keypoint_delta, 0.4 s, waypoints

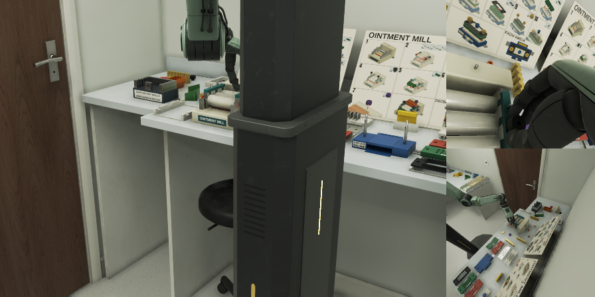R 59 405 1668, 4 100 2, 90 -5 44, 18, tips 19 36 149, 31 74 150, 9 73 149, -14 52 67. Base. Camera 533, 0 35 94, 100 1 0

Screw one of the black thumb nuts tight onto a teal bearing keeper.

R497496507518503509528493518t500496499i500505500m499506500r500500502 B500500500
